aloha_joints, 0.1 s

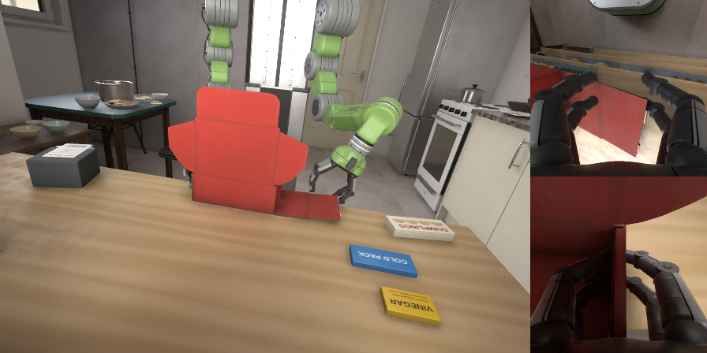R joints -24 -33 47 83 138 71 -87, 518 -98 778, 68 -7 -73, 5 -99 14, 3, tips 19 -12 145, 18 7 144, -18 3 144, -18 -16 142. L joints 24 -22 50 75 146 145 16, 403 240 770, 0 -41 -91, -1 91 -41, 56, tips 19 36 147, 18 -36 146, -18 -36 147, -18 36 146. Torso joints 666. Base. Camera 1121 181 1103, -91 -15 -40, -20 98 9
[0.423, -0.381, 0.871, 1.308, 2.544, 2.538, 0.273, 0.44, 0.019, 0.036, 0.147, 0.018, -0.036, 0.146, -0.018, -0.036, 0.147, -0.018, 0.036, 0.146, -0.411, -0.569, 0.816, 1.455, 2.402, 1.242, -1.523, 0.02, 0.019, -0.012, 0.145, 0.018, 0.007, 0.144, -0.018, 0.003, 0.144, -0.018, -0.016, 0.142, 0.666, 0.000, 0.000, 0.000]

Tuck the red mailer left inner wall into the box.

[0.358, -0.452, 1.004, 1.329, 2.420, 2.655, 0.231, 0.45, 0.019, 0.036, 0.147, 0.018, -0.036, 0.147, -0.018, -0.036, 0.147, -0.018, 0.036, 0.147, -0.434, -0.560, 0.779, 1.443, 2.350, 1.192, -1.439, 0.00, 0.019, 0.014, 0.129, 0.018, -0.027, 0.119, -0.018, -0.030, 0.118, -0.018, 0.010, 0.129, 0.666, 0.000, 0.000, 0.000]
